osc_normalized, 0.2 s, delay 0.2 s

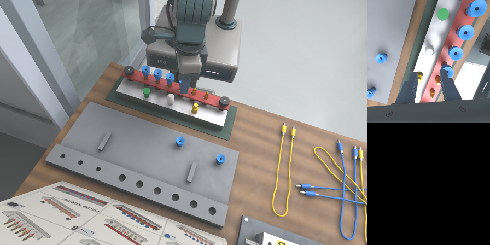R 402 46 122, 0 0 -100, -95 -30 0, 36. Camera 812 80 588, -53 -2 -85, -18 98 9

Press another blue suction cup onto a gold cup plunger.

[0.245, 0.048, -0.124, 0.000, 0.000, 0.000, 0.34]
